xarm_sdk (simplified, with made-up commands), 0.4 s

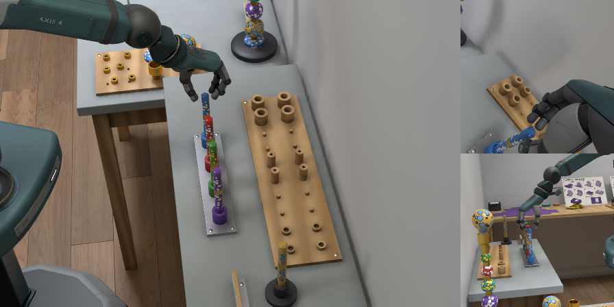R 449 269 152, 0 0 -100, 84 55 0, 25, tips 15 27 125, 24 67 125, 6 67 125. Base. Camera 835 -831 1210, -20 65 -73, 96 27 -2
arm.set_servo_cartesian([448.6, 269.4, 152.0, 179.9, 0.1, 123.1])
arm.set_gripper_position(219)
arm.move_thumb(14.9, 27.0, 124.7)
arm.move_index(24.0, 66.6, 125.0)
arm.move_middle(6.2, 67.0, 125.4)
base.move(0.0, 0.0, 0.0)

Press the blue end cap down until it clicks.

arm.set_servo_cartesian([463.8, 269.3, 199.4, 179.9, 0.1, 121.8])
arm.set_gripper_position(353)
arm.move_thumb(15.0, 18.9, 124.7)
arm.move_index(23.9, 74.0, 125.0)
arm.move_middle(6.2, 74.2, 125.4)
base.move(0.1, 0.0, 0.0)
